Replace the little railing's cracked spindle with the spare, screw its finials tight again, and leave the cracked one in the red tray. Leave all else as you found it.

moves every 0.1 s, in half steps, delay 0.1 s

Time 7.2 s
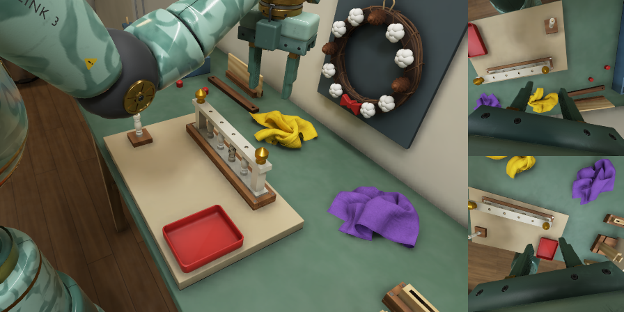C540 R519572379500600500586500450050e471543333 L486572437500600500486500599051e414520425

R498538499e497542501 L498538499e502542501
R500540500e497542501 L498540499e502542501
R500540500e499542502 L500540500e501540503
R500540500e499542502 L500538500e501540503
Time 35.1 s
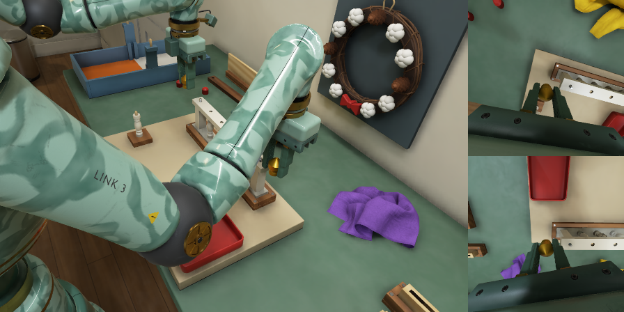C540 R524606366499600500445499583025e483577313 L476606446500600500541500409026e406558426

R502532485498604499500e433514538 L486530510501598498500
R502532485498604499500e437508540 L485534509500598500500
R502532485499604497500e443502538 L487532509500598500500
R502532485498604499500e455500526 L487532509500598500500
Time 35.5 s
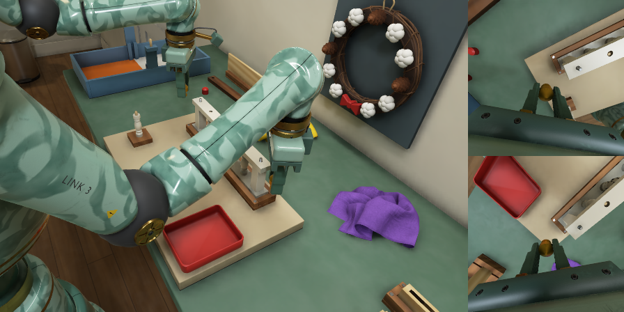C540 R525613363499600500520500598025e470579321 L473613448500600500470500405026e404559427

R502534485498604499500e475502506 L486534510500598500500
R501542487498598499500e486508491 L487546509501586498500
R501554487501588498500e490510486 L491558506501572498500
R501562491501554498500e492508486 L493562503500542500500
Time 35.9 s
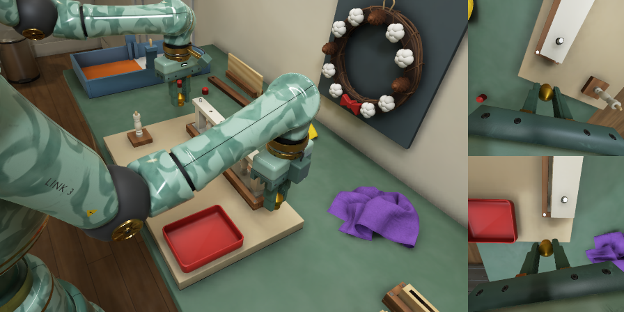C540 R525623360499600499580501560025e466580321 L470623450500600500419500442026e402560427

R502562497500520500500e501506484 L499556502500516500500
R500548500500504500500e503506488 L500542500
R498528499 L500524500
R498512499
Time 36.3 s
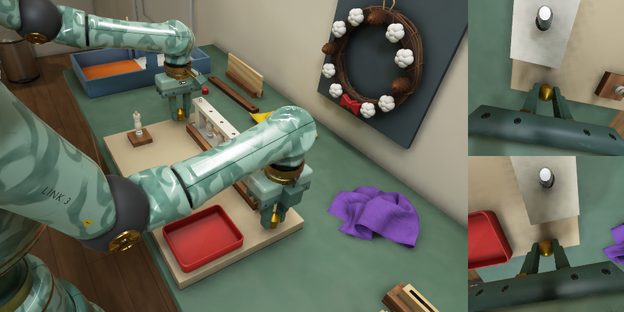C540 R525633359499600499585501552025e467581319 L470632451499600500415499448026e405560425

L498500499
hold
hold
R500500500
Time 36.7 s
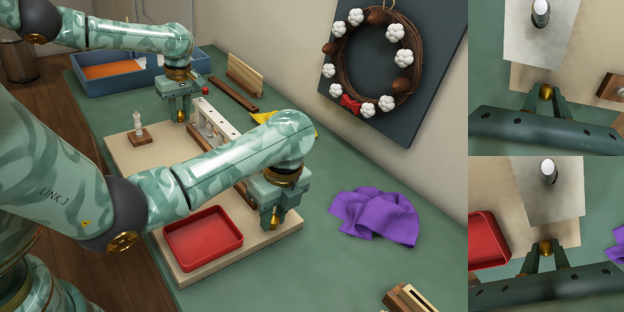C540 R525633359500600499585501553025e466581319 L470633451500600500415500448026e405560425

hold
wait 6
R500500500500500500524 L500500500501500498524
hold
hold
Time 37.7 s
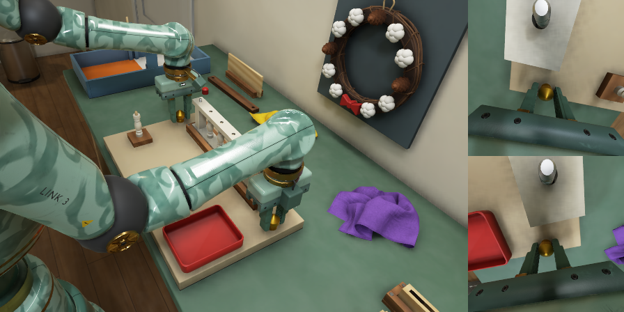C540 R525633359500600499585501553040e466581319 L470633451500600500415500448046e405560425

hold
hold
R498492499 L499488497
R498480499 L500470500
R498460499 L500442500
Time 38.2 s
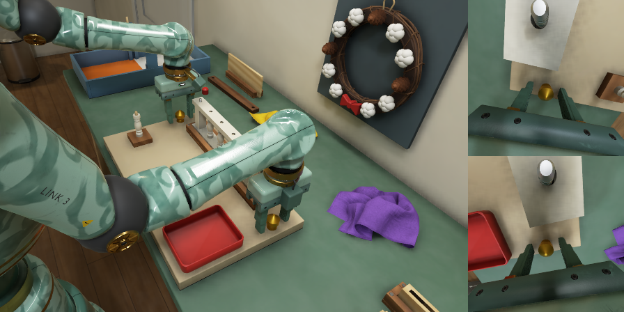C540 R525632359499600499585501553049e466581319 L470631450500600500415500448050e403561426

R499438502 L498416499
R500422500 L498406489499490502500
R499416497e540498478 L495408473496474500500
R499430502e544496476 L495432466497468498500
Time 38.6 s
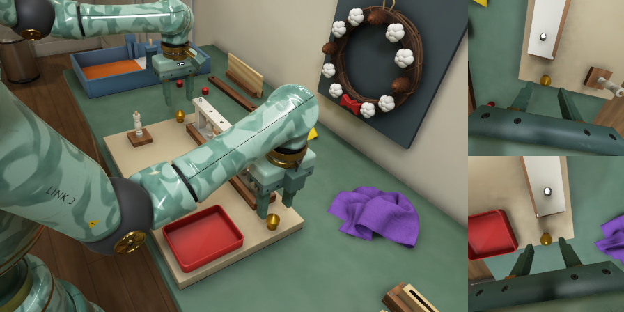C540 R525618359500600499585501553049e471581316 L470614449500600500418500443050e399559430

R496452510502500501500 L495466471497470498500
R495464511 L497484475497472498500
R500464519503500499500e556486471 L496490476496474500500
R497466519502500501500e599470437 L494490475497474498500
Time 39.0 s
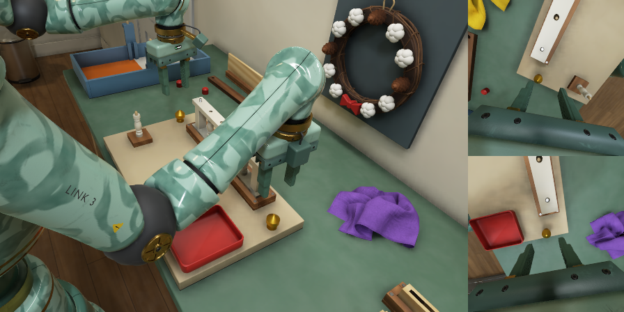C540 R525609361500600500585500552049e477580314 L469607444503600499431501428050e397560430

R484474525500500504500e590464455 L495486464496464495500
R476478546501500506500e541472509 L494482449494450494500
R470484571504500505500e499484551 L497484441493442489500
R466490580505500503500e476490568 L502488440493442481500
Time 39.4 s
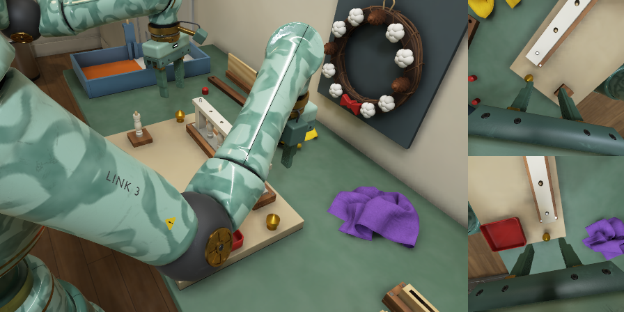C540 R522602370499600501585501553049e491573312 L468603434508600497459501409050e392564429

R464498579505500503500e463492569 L511496438493446474500
R464502576506500502500e457492568 L519502436494448468500
R460506574506502502500e453490563 L524506435498452461500
R457508572e452488562 L527508439501456458515
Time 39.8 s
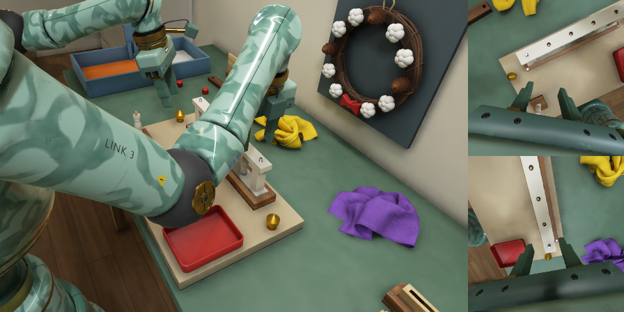C540 R514602387496600504585501552049e483571326 L471603421530595501498501400050e384573421

R459510569504500500500e453486556 L528512440504460455500
R461510565504500500500 L533516436508464453519
R467508552503500502500 L534514443510474454500
R473508542503500502500 L532514449511482460506
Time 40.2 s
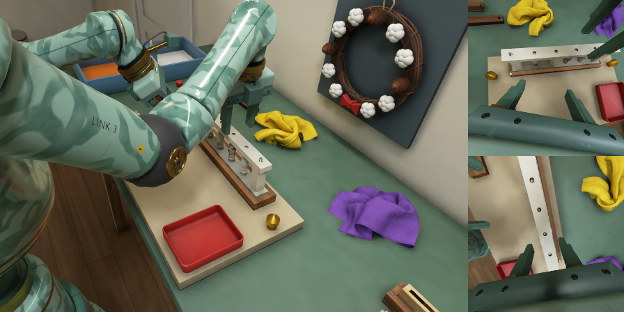C540 R505604402495600506585501552049e474567338 L478606407557580517527500404082e377582407

R482504529 L522512464511490471500
R489502517 L514508478507496481500
R495502508 L506506490504498490500
hold
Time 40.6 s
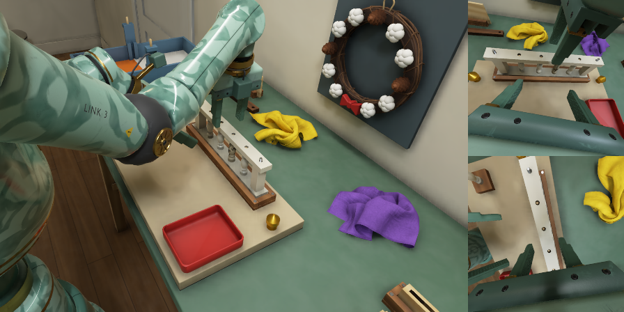C540 R502605408494600507585501552049e471565341 L482608401570567525534500406089e374585401

hold
L500498500
hold
R500510500
R502526501
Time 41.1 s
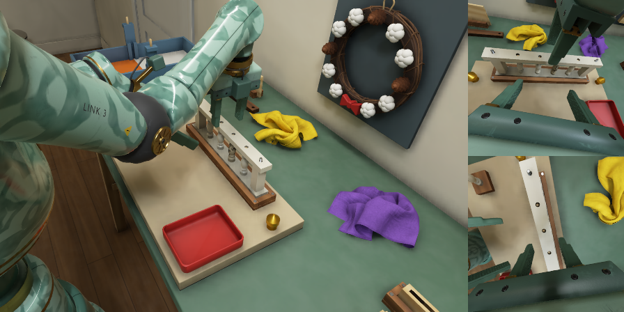C540 R502605408494600508585501552049e471565341 L482608400570566526534500406089e374585401

R499538502e496506495
R499544502e503506492
R500538500e502506494
R499524502e498502496
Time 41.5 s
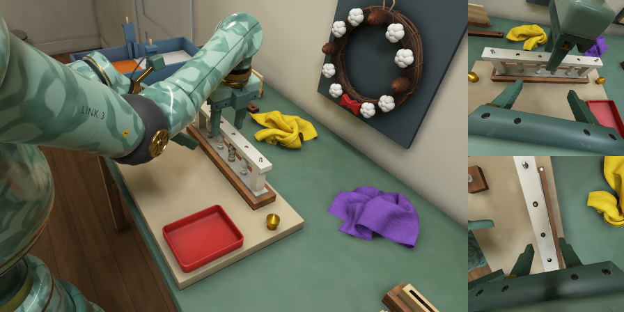C540 R502614408494600507585501552049e471565341 L482608400570566526534500406089e374585401

R499512502
hold
hold
R500498500501500498460
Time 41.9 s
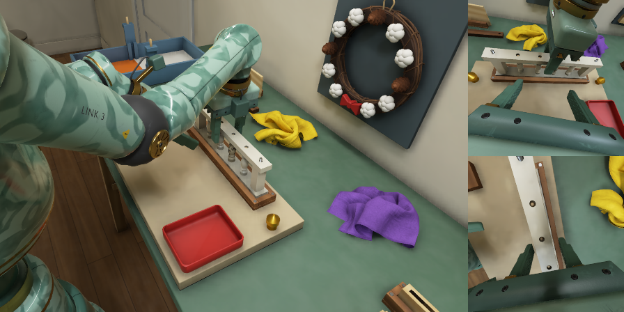C540 R502617408494600508585501552049e471565341 L482608400570566526534500406089e374585401

R498498499501500498460
R498498499500500500460
R501500498500500500490
R500500500500500500490
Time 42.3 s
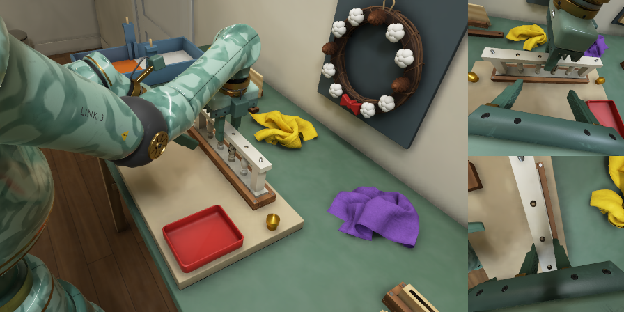C540 R501617408495600508585501552027e470566340 L482608400570566526534500406089e374585401

R500498500500500500490
hold
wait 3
R500486500
R500468500
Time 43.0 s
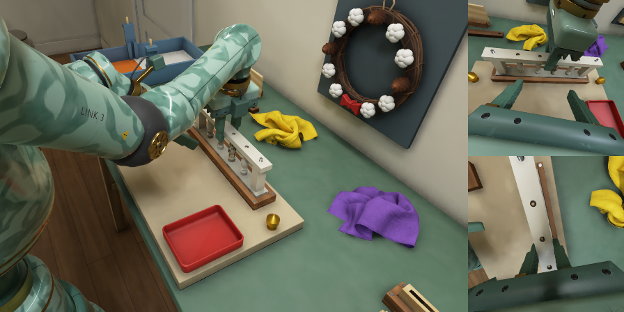C540 R502616409495600508585500552027e470566341 L482608400570566526534500406089e374585401

R501446498
R503432495
R517438477
R532454456e552506467
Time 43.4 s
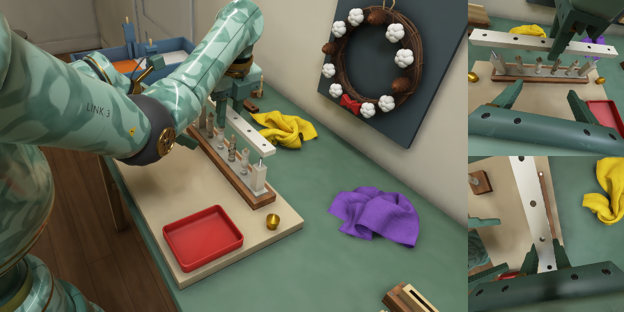C540 R503603407495600508585500552027e475565339 L482608401570566526534500406089e374585401

R551470435497500501500
R563480422
R567486417496500500500
R567488417
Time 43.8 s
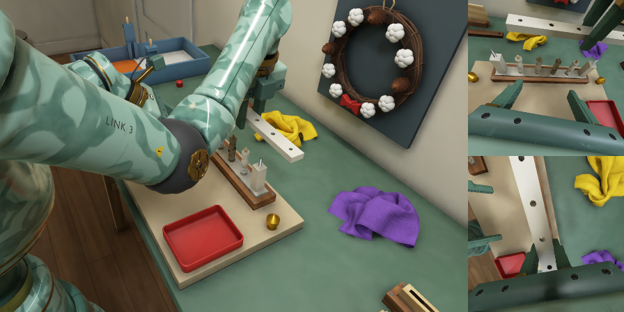C540 R514598394496600507585500552027e484567331 L482608400570566526534500406089e374585401

R568488415496500500500
R569488416e557494432 L501500498500500500490
R567488417497500498500 L512502500
R567488417497500498500 L525504502500500504472
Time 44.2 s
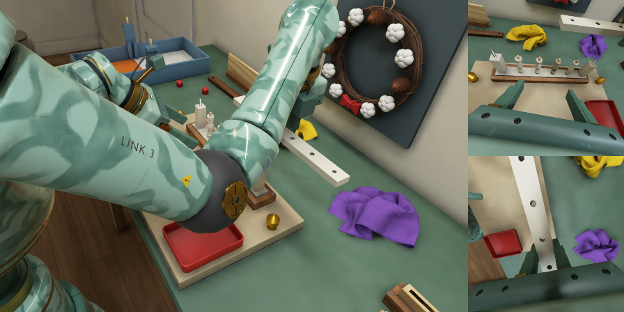C540 R529596376496600505585501552027e496567317 L483608400570566526534500406078e374585401

R566490418497500498500 L542508501497500508500
R566490418497500498500 L557510500497500508485e564486500
R556492429 L554510501497500508500
R545494443497500498500 L542508501497502508495
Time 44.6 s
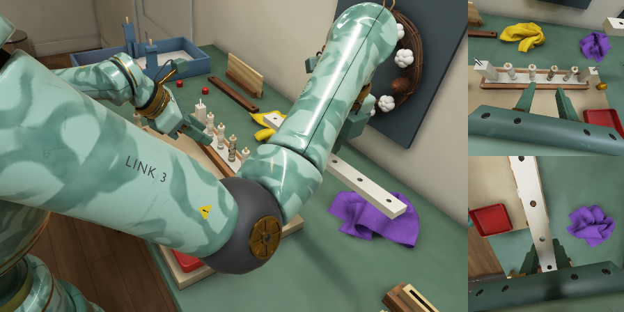C540 R544594356498600503585500552027e504565301 L494611401566571525534501406040e387583401

R530496460 L528506501
R518496476 L516502501499500502500
R507498488 L507500500
hold
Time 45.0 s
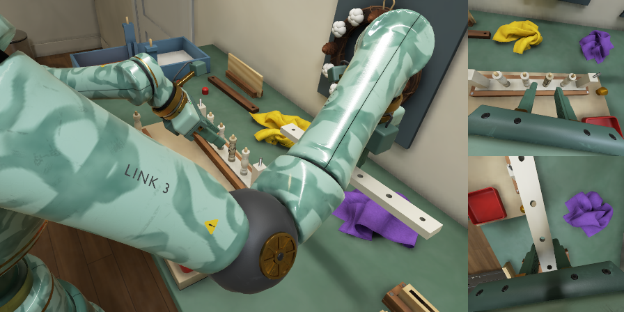C540 R549593350499600502585500552027e506564298 L499612401565573524534501406035e392581400

hold
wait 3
R499500502
hold
hold
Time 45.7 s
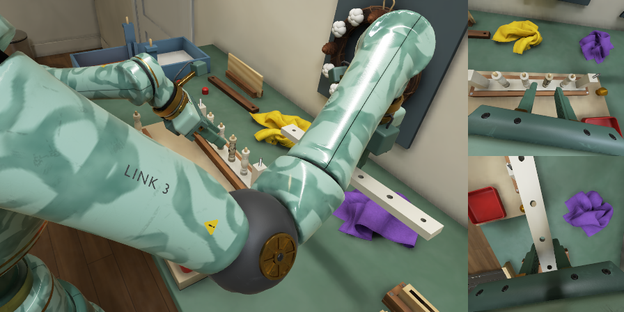C540 R549593351499600502585500552027e506564298 L499612401565572524534501406035e392581400

R500498500
hold
L502500501
L514508504502500497500
L526516507504500490500
L539524510505500489500
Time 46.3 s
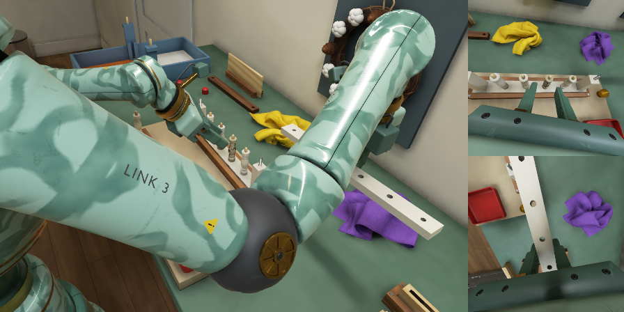C540 R549593351499600502585500552027e506564298 L502614402567570525534501406035e394581400

L543530511505500489500
L532524509503500492500
L519514507500500496500
hold
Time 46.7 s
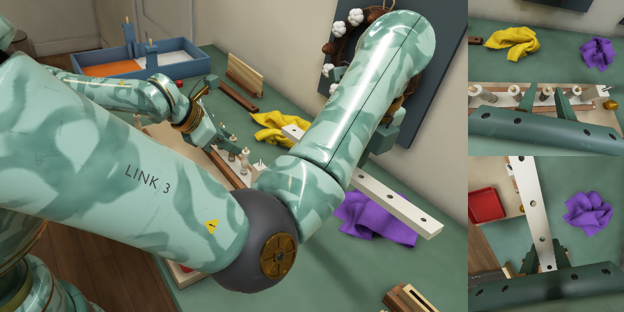C540 R549593351499600502585500552027e506564298 L509619404571566526534501406035e398579400

L500502500
hold
L500500500500500500465
hold
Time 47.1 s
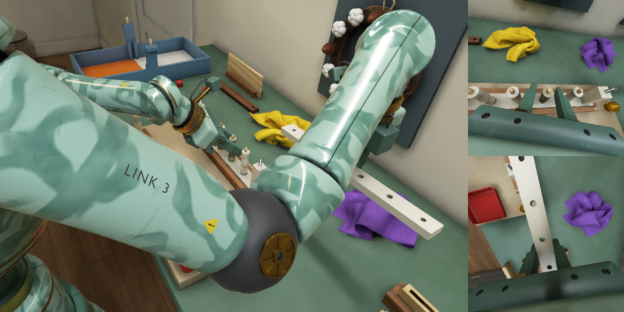C540 R549593351499600502585500552027e506564298 L509619404571566526534501406033e398579400

hold
hold
hold
hold
Le503492518
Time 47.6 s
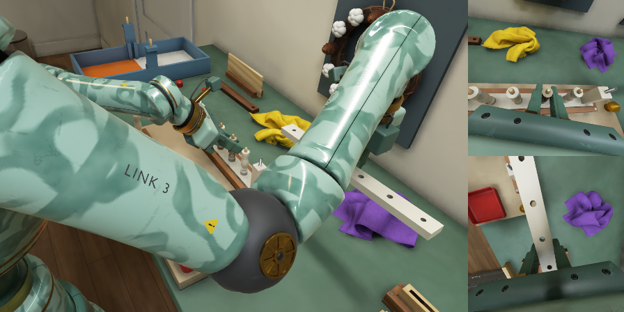C540 R549593351499600502585500552027e506564298 L509619404571566526534501406016e399579400

L499498497e510480544
Le516468557
Le520460558
Le524456555
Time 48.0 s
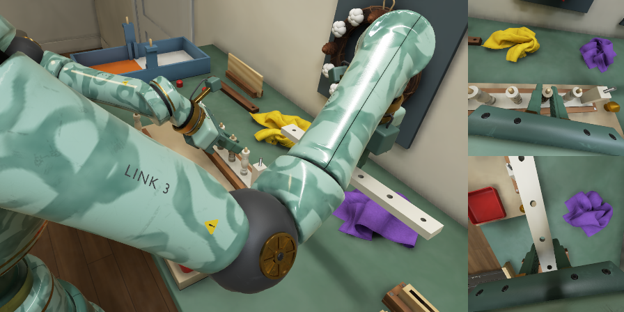C540 R549593351499600502585500552027e506564298 L509619404571565526534501406016e402573410

Le527454550
Le529450544
L498500499e532446539
Le535444534
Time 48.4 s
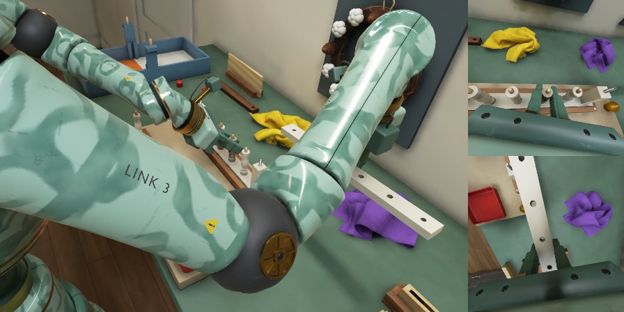C540 R549593351499600502585500552027e506564298 L509619404571565526534501406016e406565418

Le537444528
L498488499e525456520
L497474498e509472515
L485464490498498506500
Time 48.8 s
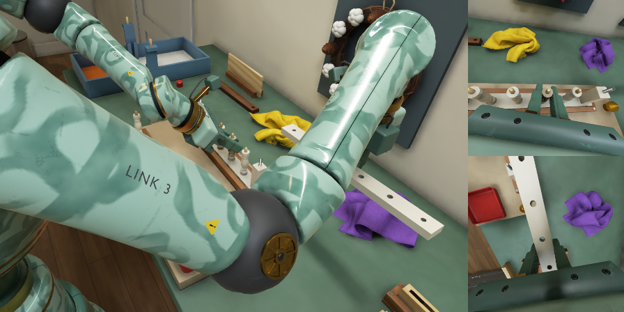C540 R549593351499600502585500552027e506564298 L509616404571565526534501406016e413553425

L471462479495496511500
L448470462492490521500
L431482445486482534500e505500496
L439492440483474539500e524502477
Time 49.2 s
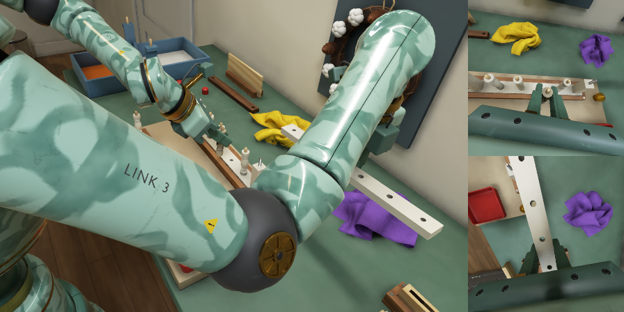C540 R549593351499600502585500552027e506564298 L500611398561575526539500408016e412551427

L460496444481468538500
L476502447479462537500
L489504450476460534500
L494504449474458531500
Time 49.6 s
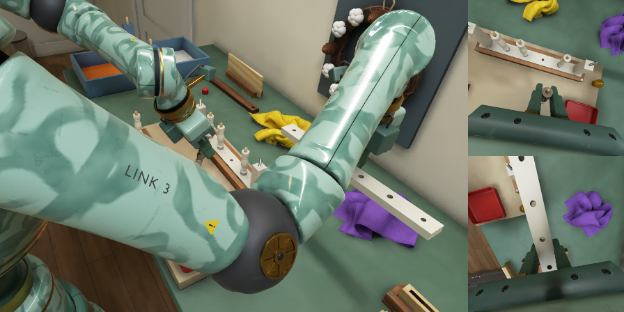C540 R549593351499600502585500552027e506564298 L493610386532591525561500421016e418552420

L496502450474458526500
L497502448471460524500
L497502448470460521500
L499502450467460519500
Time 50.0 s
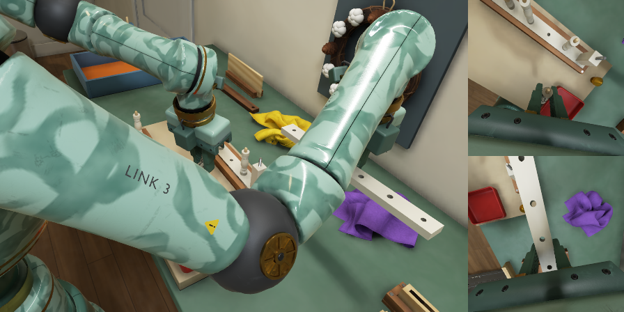C540 R549593351499600502585500552027e506564298 L492611375507599511582500443016e426552408

L500500448466460516500
L503500447465458514500
L503500447465458511500
L504498446462460507500
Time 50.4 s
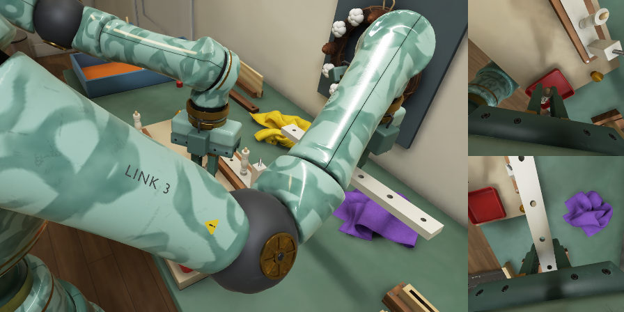C540 R549593351499600502585500552027e506564298 L492612364495599486596500471016e429553402

L506500449464462505500
L505514458470466502500
L506530468477474499500
L503534483487486499500
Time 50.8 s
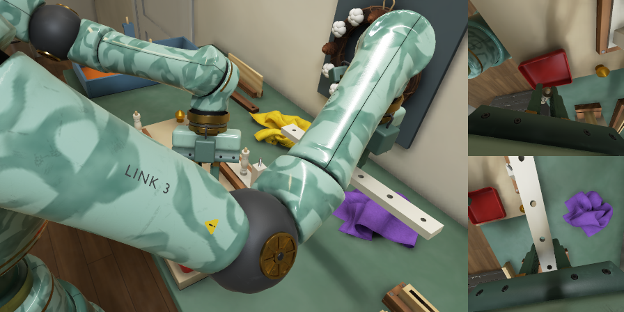C540 R549593351499600502585500552027e506564298 L493614354499592461600500498016e426557399

L500528493
L498516499
L498504499500500500500
L500500500
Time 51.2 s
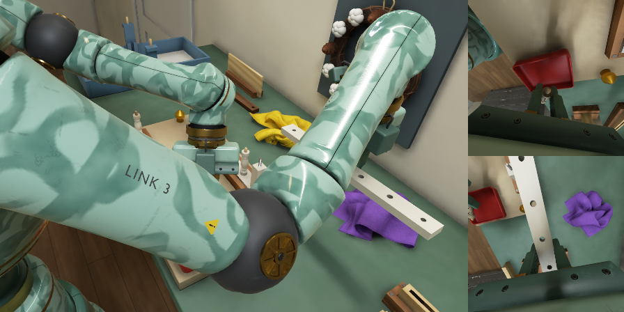C540 R549593351499600502585500552027e506564298 L494619352501590457600500502016e425560397

hold
hold
L497514501
L496534500500498500500
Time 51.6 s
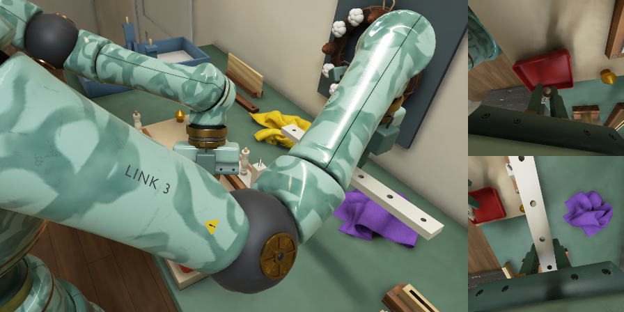C540 R549593351499600502585500552027e506564298 L494619352501590457600500502016e425560397

L494548498
L494552498
L498540499
L500526500500500500515
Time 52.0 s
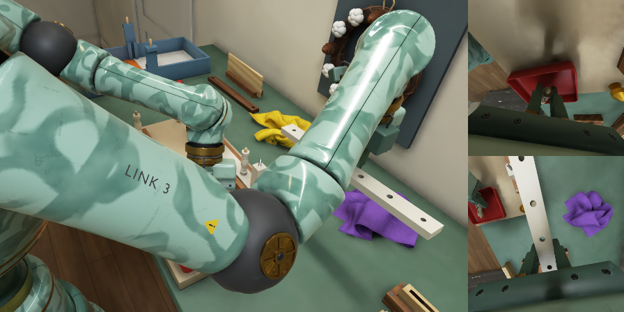C540 R549593351499600502585500552027e506564298 L493630352501590457600500503016e424562393

L500512500
hold
hold
hold
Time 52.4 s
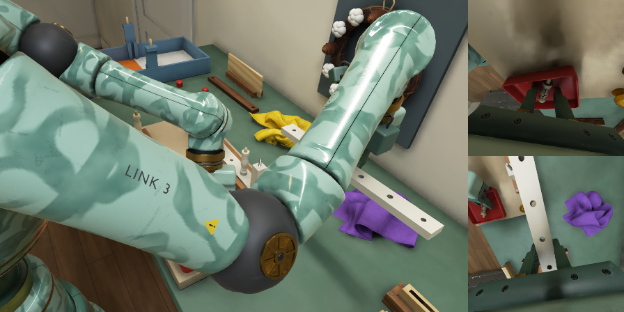C540 R549593351499600502585500552027e506564298 L493632352501590457600500503031e425562391

hold
hold
L497480501
L496458502
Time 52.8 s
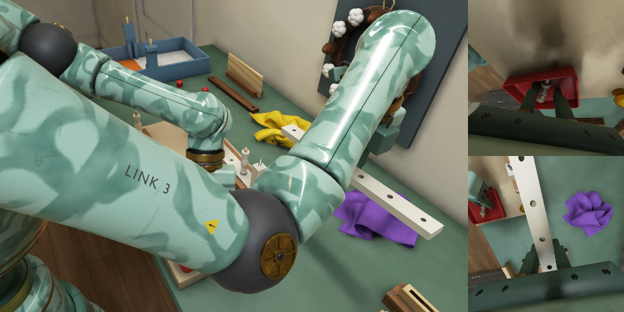C540 R549593351499600502585500552027e506564298 L493632352501590457600500503031e425562391

L491434514503508499500
L483424527510518499500
L470440547517530499500
L461466563522540499500e495478553
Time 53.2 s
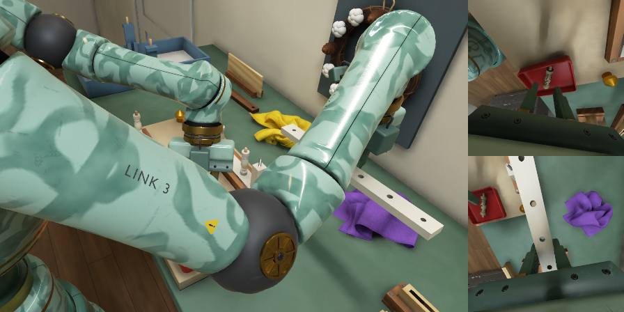C540 R549593351499600502585500552027e506564298 L489617358497593464600499490031e423560402

L456480569523544498500
L458486570522544495500
L460486571523544493500
L460486571523544491500
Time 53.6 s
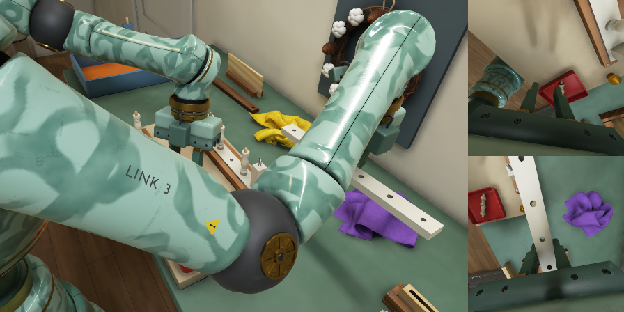C540 R549593351499600502585500552027e506564298 L481613373493598482591500459031e419557413

L461486573522544488500
L462486571522544488500
L463486569520544487500
L463486569519544486500
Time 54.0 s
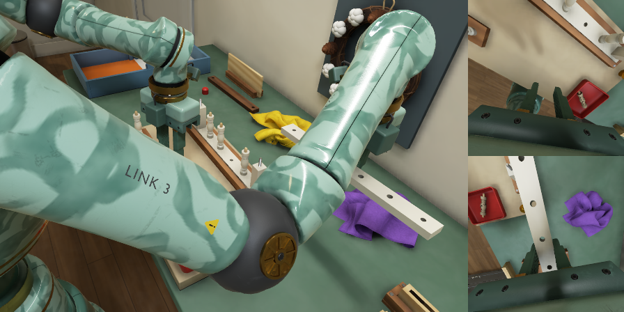C540 R549593351499600502585500552027e506564298 L473610389500600499573500432031e410555425

L461486573516544482500
L458488575514542481503e418504548
L449492577513538482500e403504545
L444498578510530485505
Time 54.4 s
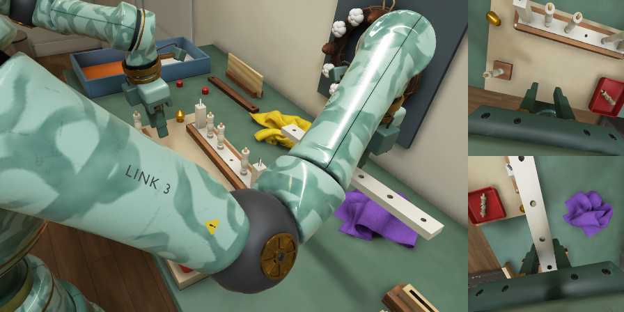C540 R549593351499600502585500552027e506564298 L463607405515599508548500412034e392556436

L439504578507522485500
L439508575506516487503
L445508565505510492500
L455506552503508495500
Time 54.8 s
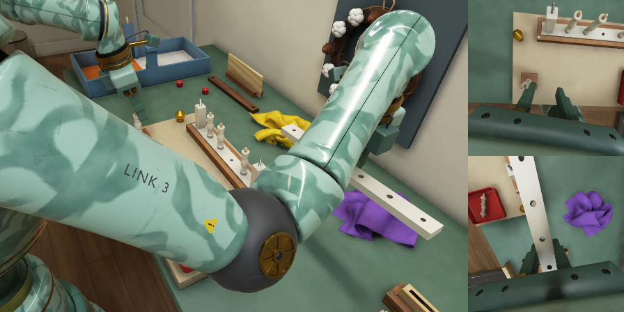C540 R549593351499600502585500552027e506564298 L451609421525596510536500407040e370553443

L469506535502504497500
L480504520501502498500
hold
L497500501500500500500
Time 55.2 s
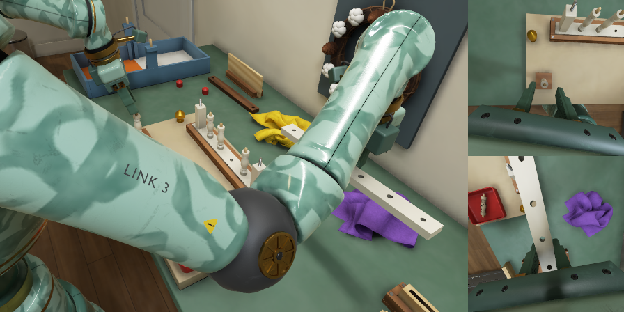C540 R549593351499600502585500552027e506564298 L446609426527596510534501406040e363551444

hold
L500500500
L500502500500500500497
L502518501
L505536503
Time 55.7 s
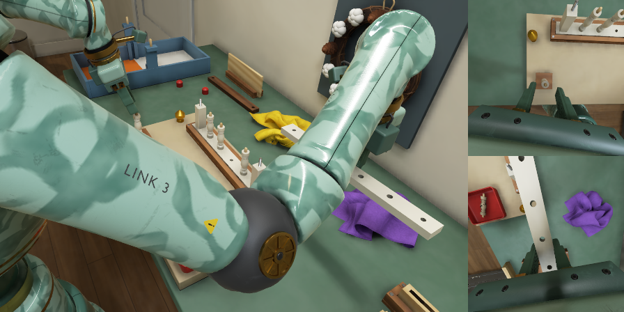C540 R549593351499600502585500552027e506564298 L446610426527596510534500406037e363552444

L510550506
L512554507
L510544504
L506526502501500498497
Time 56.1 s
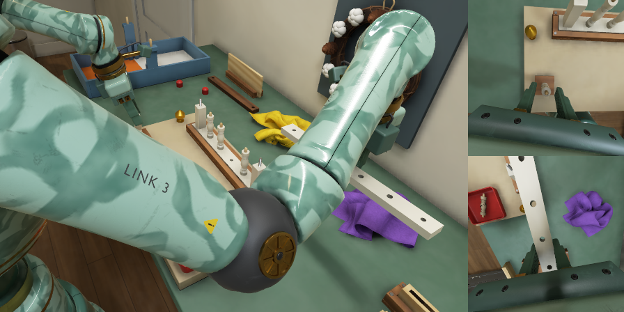C540 R549593351499600502585500552027e506564298 L448621428527596510534501406037e365556441

L502510501
L500502500
hold
L500500500500500500466
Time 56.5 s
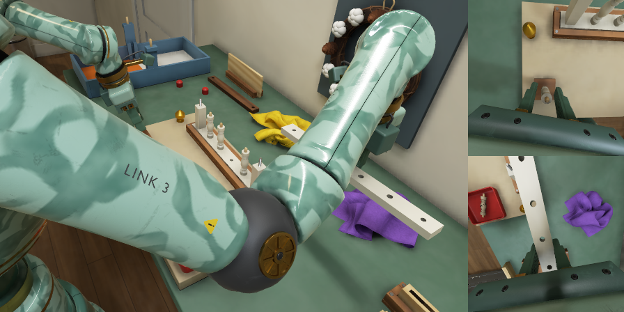C540 R549593351499600502585500552027e506564298 L449623428528596511534501406034e365557440

hold
hold
hold
hold
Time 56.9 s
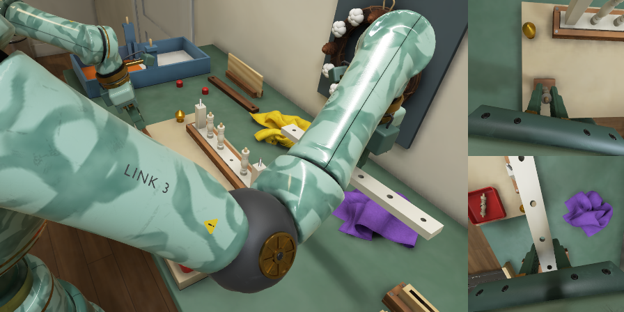C540 R549593351499600502585500552027e506564298 L449623428528596510534501406016e365557440

hold
L500482500
L500464500
L506448494
L517444487
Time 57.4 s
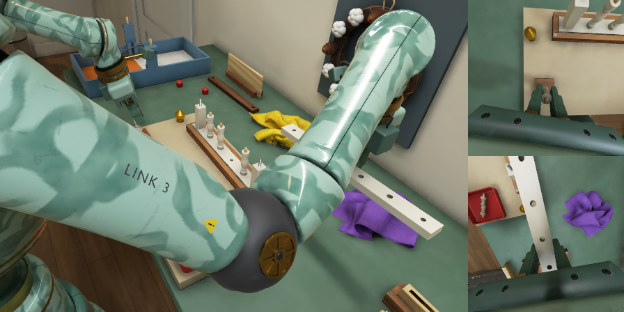C540 R549593351499600502585500552027e506564298 L450617428528595511534501406016e365555442

L543462470
L565484456
L582494445
L587494441
